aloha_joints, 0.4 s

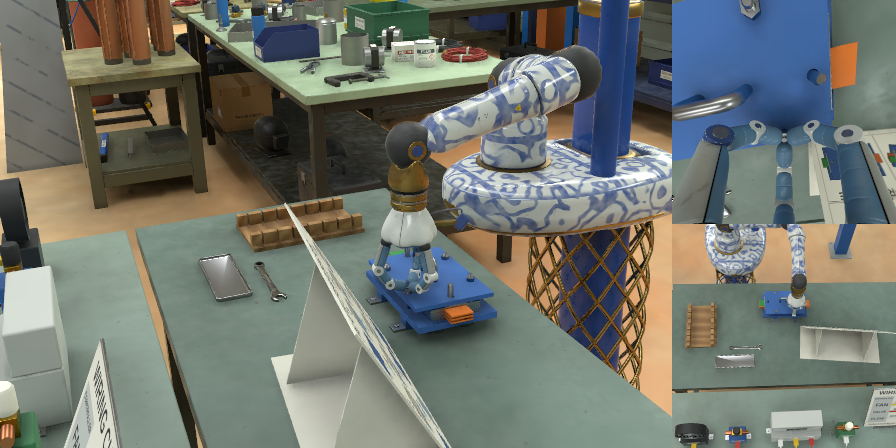R joints -82 73 -74 88 -108 -74 131, 461 348 68, 2 1 -100, 67 74 2, 7, tips 0 -11 132, 10 6 132, -10 7 133. Torso joints 594. Base. Camera 969 1516 703, -29 -88 -37, -94 33 -5
[-1.430, 1.278, -1.288, 1.530, -1.879, -1.296, 2.292, 0.05, 0.000, -0.011, 0.132, 0.010, 0.006, 0.132, -0.010, 0.007, 0.133, 0.594, 0.000, 0.000, 0.000]

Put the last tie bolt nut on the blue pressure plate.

[-1.453, 1.347, -1.360, 1.535, -1.803, -1.364, 2.928, 0.00, 0.000, -0.009, 0.131, 0.007, 0.004, 0.130, -0.007, 0.005, 0.131, 0.593, 0.000, 0.000, 0.000]
